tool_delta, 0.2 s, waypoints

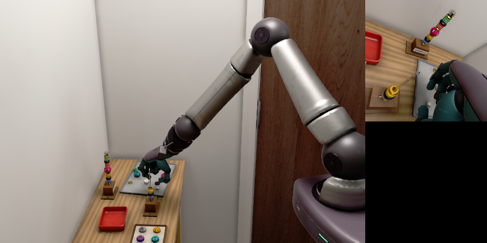R -99 762 1231, 0 100 0, -87 0 50, 16, tips 17 25 107, 18 69 107, 6 44 74, -10 41 66, -22 39 60. Base. Camera 829, -1 41 91, 100 2 0

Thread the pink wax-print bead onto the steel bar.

R445519511500499541501t500499501i500501500m500500500r500500500l500500500 B500500500
